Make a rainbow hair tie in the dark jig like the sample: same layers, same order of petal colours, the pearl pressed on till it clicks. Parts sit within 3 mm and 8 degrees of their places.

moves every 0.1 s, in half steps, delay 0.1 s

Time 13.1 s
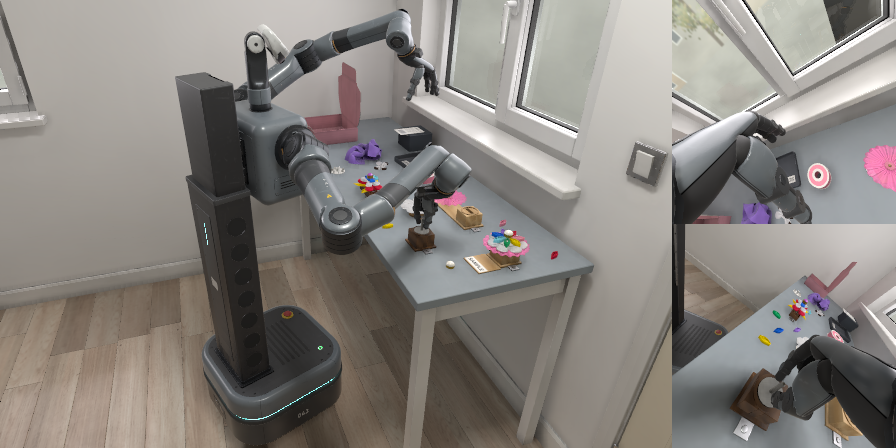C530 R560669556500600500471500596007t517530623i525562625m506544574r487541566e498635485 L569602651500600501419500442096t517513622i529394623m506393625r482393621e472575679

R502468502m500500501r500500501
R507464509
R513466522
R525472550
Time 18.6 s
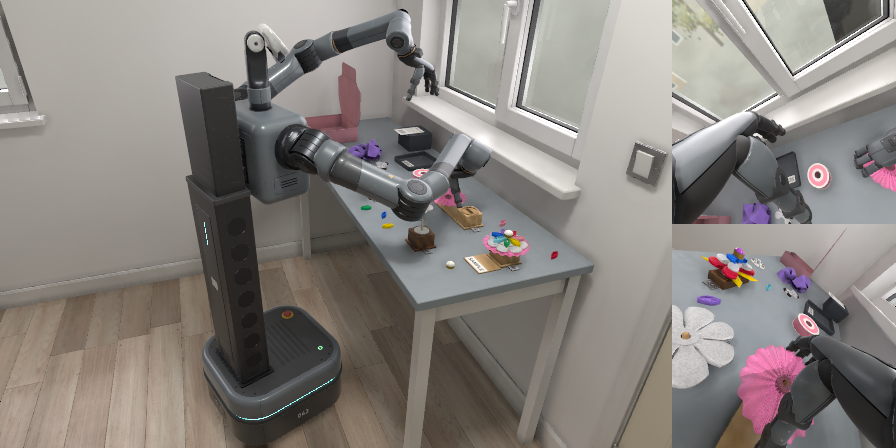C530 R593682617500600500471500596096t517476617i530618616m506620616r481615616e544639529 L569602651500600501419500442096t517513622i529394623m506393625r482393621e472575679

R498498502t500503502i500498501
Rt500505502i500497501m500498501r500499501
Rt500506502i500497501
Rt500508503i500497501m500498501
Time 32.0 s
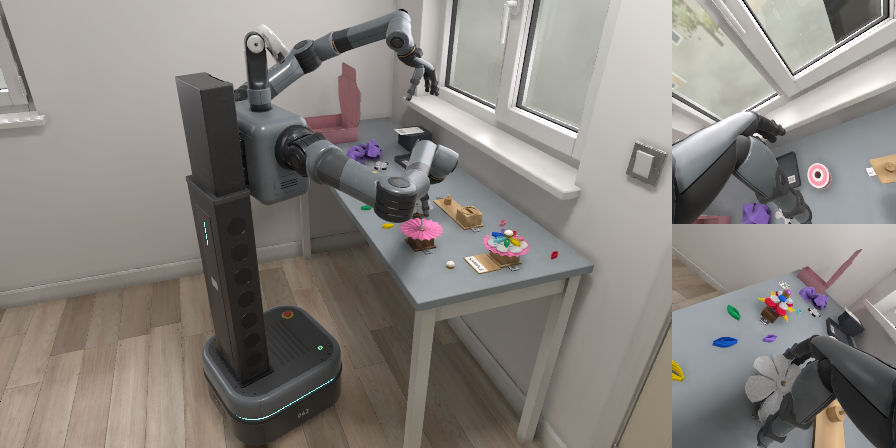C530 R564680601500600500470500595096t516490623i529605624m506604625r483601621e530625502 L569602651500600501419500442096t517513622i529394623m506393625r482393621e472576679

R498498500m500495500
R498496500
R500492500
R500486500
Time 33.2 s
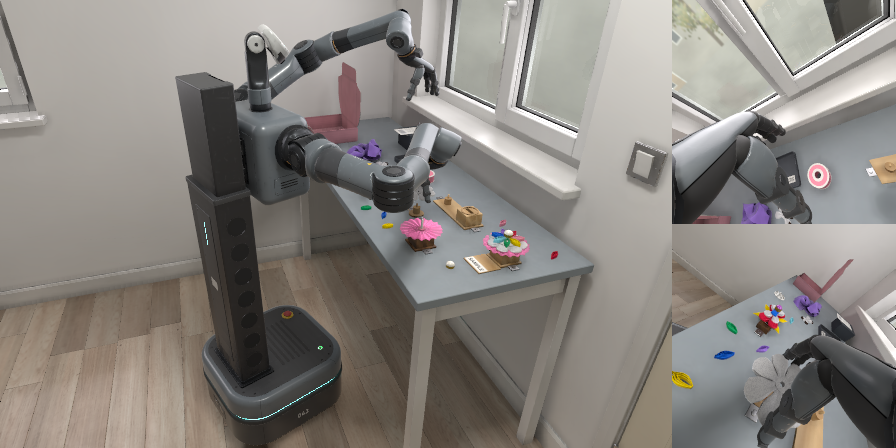C530 R563662596501600500470500595096t516490623i529604624m506602625r483597621e525616497 L569602651500600500419500442096t517513622i529394623m506393625r482393621e472576679

R492478406
R493490392
R491500389
R492504397t502514504i499490503
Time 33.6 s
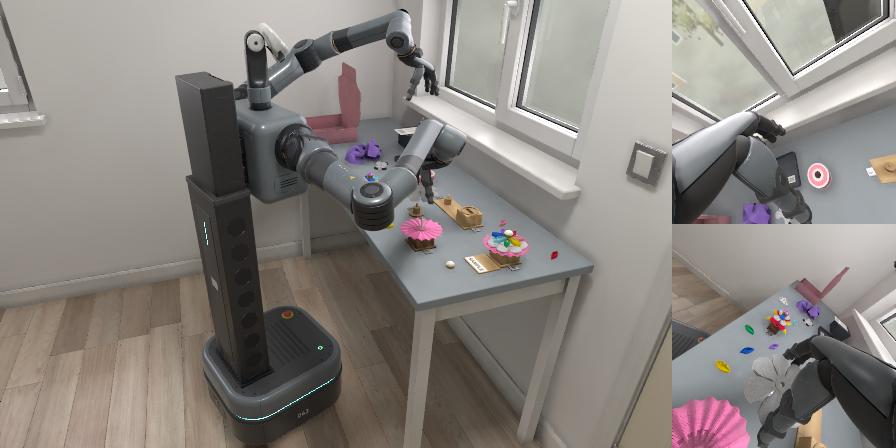C530 R561658572500600501470499595096t516490623i529604624m506602625r483597621e510628488 L569602651500600501419500442096t517513622i529394623m506393625r482393621e472575679

R492512412
R493518430
R495520453
R498520473
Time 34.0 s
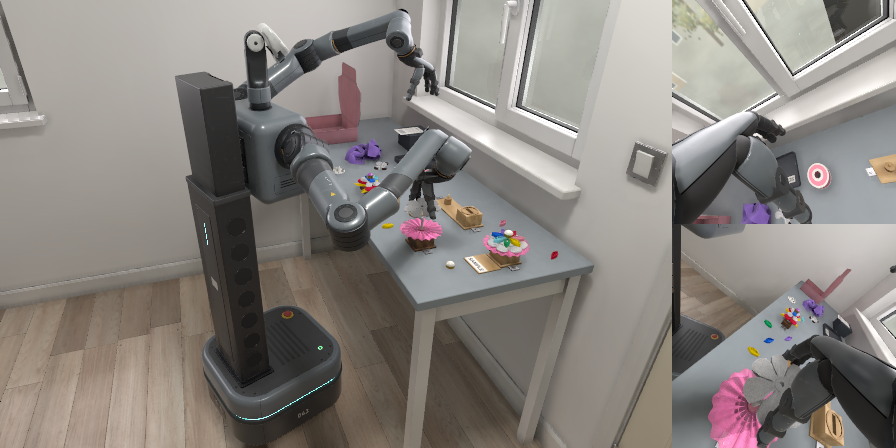C530 R559661558500600501470499595096t517489623i529604624m506602625r483597621e500635485 L569602651500600500419500442096t517513622i529394623m506393625r482393621e472575679

R500514488
R500508498
hold
hold
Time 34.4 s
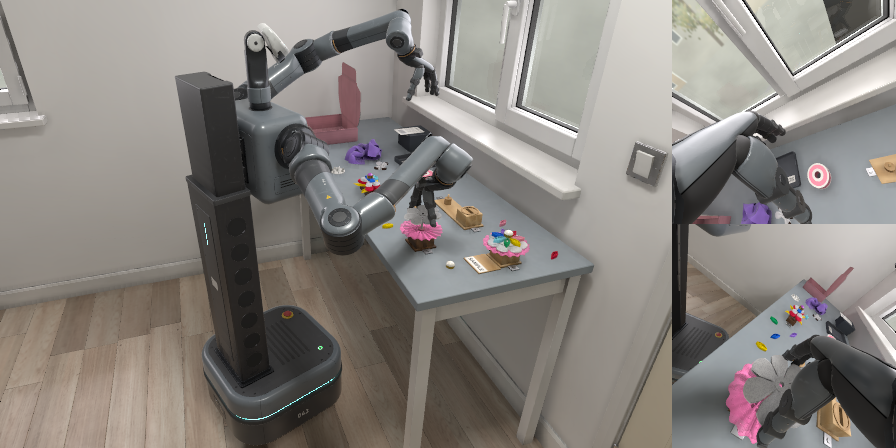C530 R559663555500600500470500595096t517489623i529603624m506602625r483597621e499635485 L569602651500600500419500442096t517513622i529394623m506393625r482393621e472575679

hold
R500500500500502500500
R500500498
R500502498
R500504498
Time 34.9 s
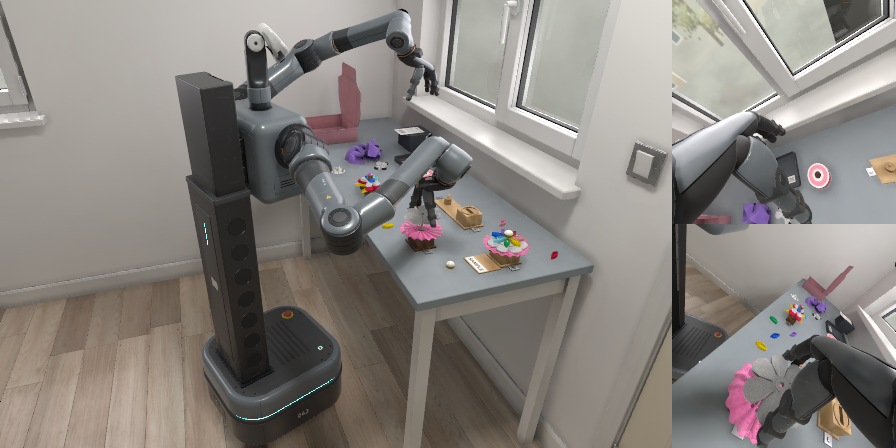C530 R559663555500600500471500596096t517489623i529603624m506602625r483597621e499636485 L569602651500600501419500442096t517513622i529394623m506393625r482393621e472575679

R500506500
R500508500
R500510500
R498512500
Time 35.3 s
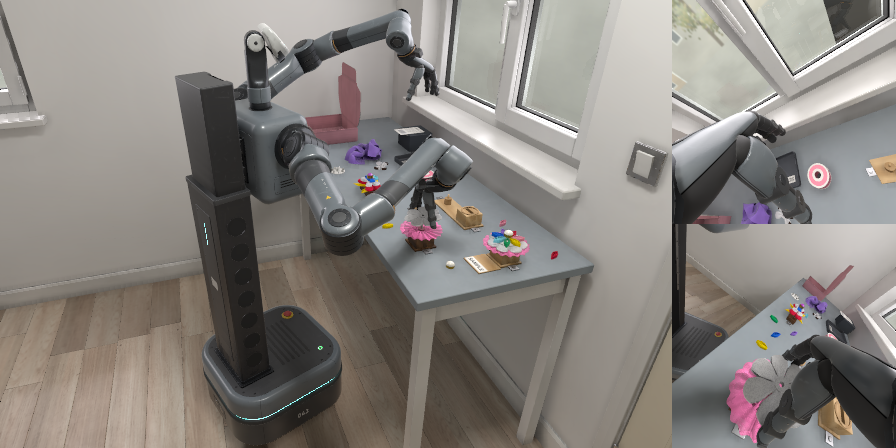C530 R560665555500600500471500596096t517489623i529603624m506602625r483597621e498636485 L569602651500600501419500442096t517513622i529394623m506393625r482393621e472575679

R498512500
R500512500
R500512500
R500512500
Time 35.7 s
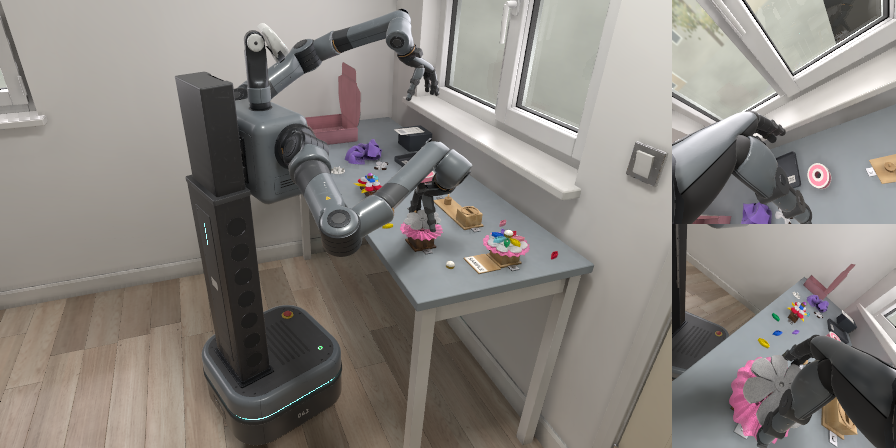C530 R560667555500600500471500596096t517489623i529603624m506602625r483597621e498637485 L569602651500600501419500442096t517513622i529394623m506393625r482393621e472575679

R500510500e499496496
R500510500
R500510500t501513503i499491502m499496501
R500512502
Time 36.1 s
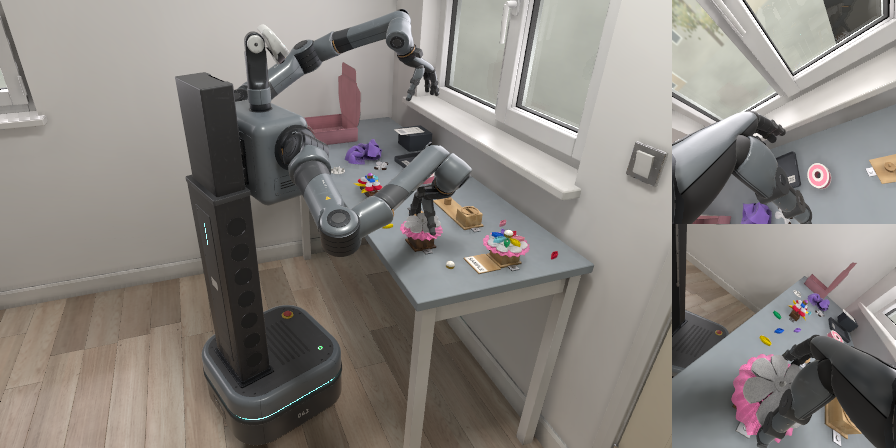C530 R560670555500600500471500596096t517489623i529603624m506602625r483597621e498636485 L569602651500600500419500442096t517513622i529394623m506393625r482393621e472576679

R500512500
R500510500t501515504i500494502m499498501
R498512500
R500500500
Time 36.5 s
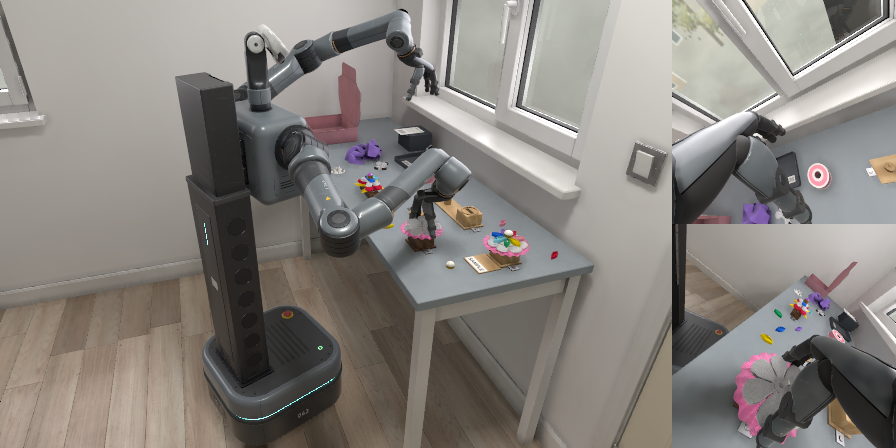C530 R560672555500600500471500596096t517487622i529602625m506600625r483597621e497637485 L569602651500600500419500442096t517513622i529394623m506393625r482393621e472576679

hold
hold
hold
hold
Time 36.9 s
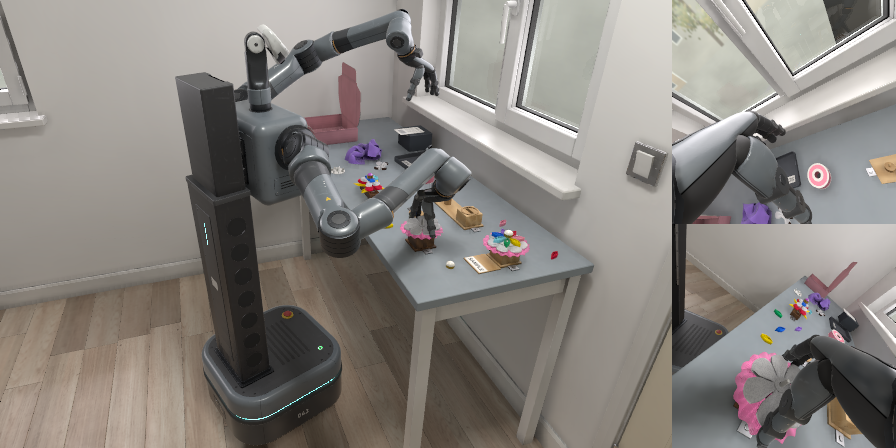C530 R560671555500600500471500596096t517489622i529603624m506602626r483597621e497637485 L569602651500600500419500442096t517513622i529394623m506393625r482393621e472576679

hold
R500500500
Lm500512501r501507501
Lm500543489r503532498
Li500501500m500559465r505561475
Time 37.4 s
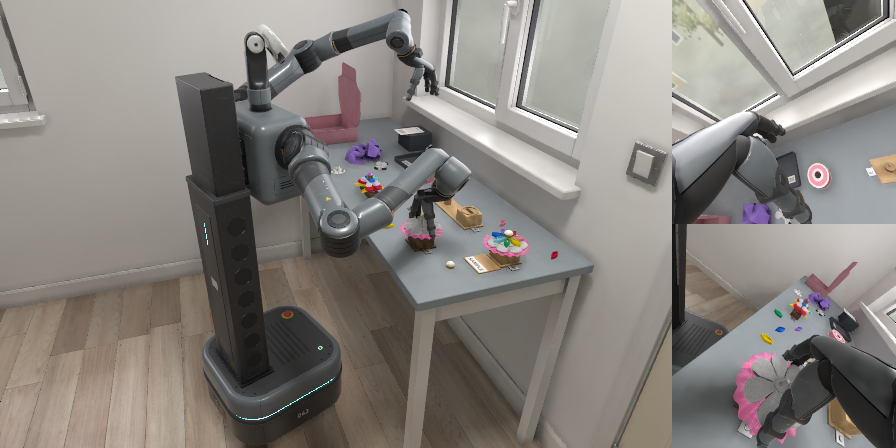C530 R560671555500600500471500596096t517489622i529603624m506602626r483597621e497637485 L569602651500600501419500442096t517513622i529394623m506400625r482397622e472576679

Lm500545456r504557450
Lm500521465r502533453
Lr500508473
Lm500502493r500501492
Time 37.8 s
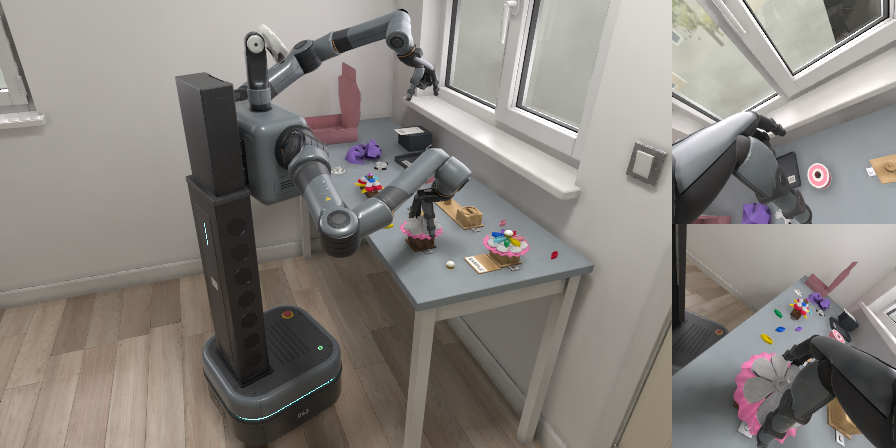C530 R560671555500600500471500596096t517489622i529603624m506602626r483597621e497637485 L569602651500600501419500442071t517513622i529395624m506455581r487461574e472576679

Lm500500495r500500495
Rt500507502i500496501m500498500 Lm500500497r500499496
Rt500501500i500499500m500499500
Rt500499500i500501500m500501500r500501500
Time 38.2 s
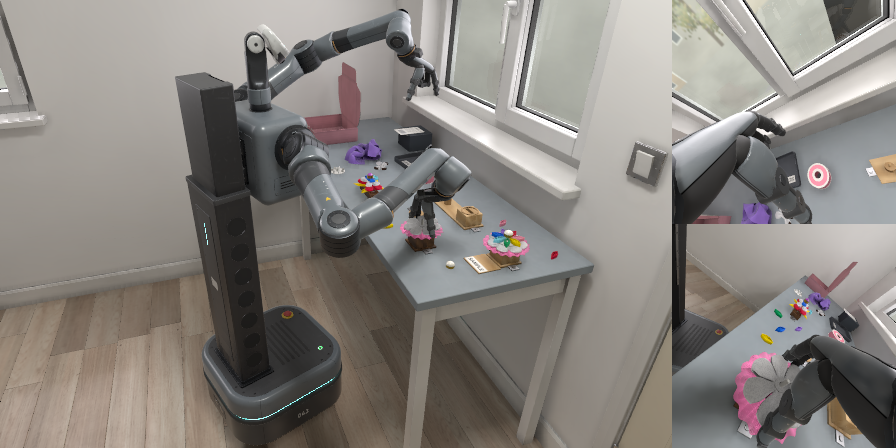C530 R560671555500600500471500596096t517487622i529603625m506602626r483597621e497637485 L569602651500600501419500442071t517513622i529395624m506456575r487460567e472576679

Rt500499500i500502499m500502500r500502500
Ri500504499m500503500r500503500
Rt501499500i500504498m500504499r500504500
Rt501495497i501510495m500508497r499510499
